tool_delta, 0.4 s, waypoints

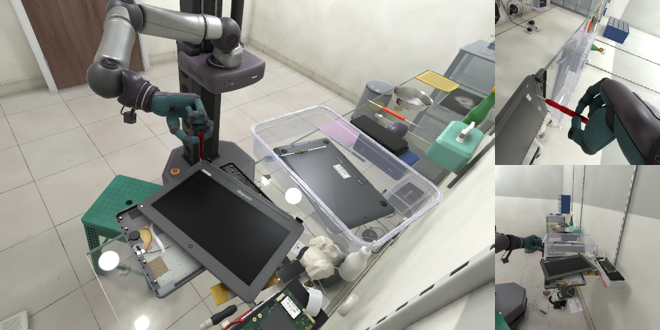R -51 389 462, 61 37 -70, 75 0 66, 0, tips 18 36 107, 19 55 108, 6 45 63, -10 43 56, -22 42 51. Camera 503, 8 70 71, 99 -12 0

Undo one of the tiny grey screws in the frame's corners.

R490477525533507514500t501507497i502492495r500500500l500500501
